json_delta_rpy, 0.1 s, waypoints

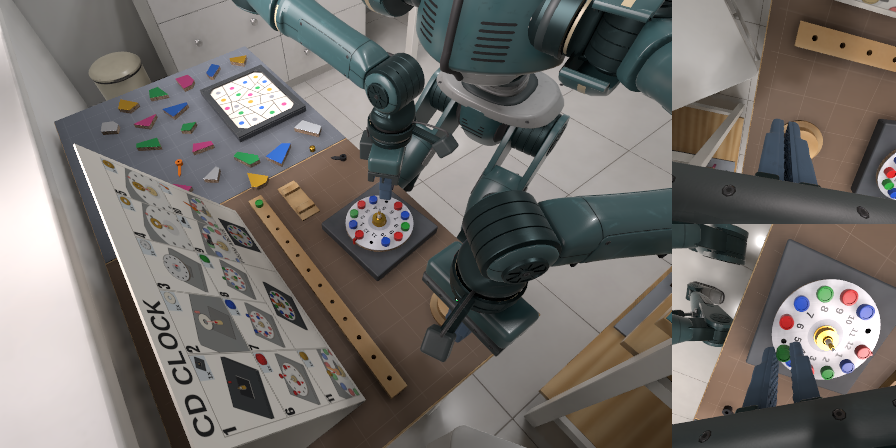R 369 53 830, -1 0 -100, 86 50 -1, 14. L 509 289 858, 1 0 -100, -17 -99 0, 3. Base. Camera 719 321 1332, -38 -45 -81, -71 70 -6

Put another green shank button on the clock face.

{"right": {"position": {"x": -0.5, "y": 0.2, "z": -10.0}, "rotation": {"roll": 0.1, "pitch": -0.5, "yaw": 0.1}, "grip": 0.00}, "left": {"position": {"x": -0.5, "y": -0.2, "z": 0.2}, "rotation": {"roll": -0.2, "pitch": 0.1, "yaw": 0.2}, "grip": 0.06}, "base": {"forward": 0.1, "left": -0.1, "turn_left": 0.0}}
